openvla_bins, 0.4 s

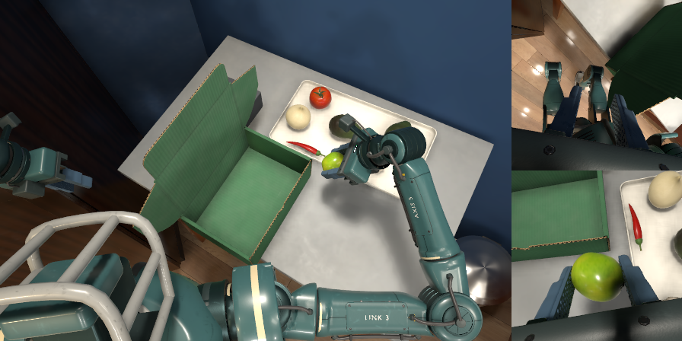R 178 -17 848, -42 13 90, 44 -84 33, 51. L -347 26 707, 37 27 89, 93 -20 -32, 36. Base. Camera 946, -10 -42 -90

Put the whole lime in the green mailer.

50 140 131 127 123 118 113 128 128 128 128 128 128 82 128 128 128
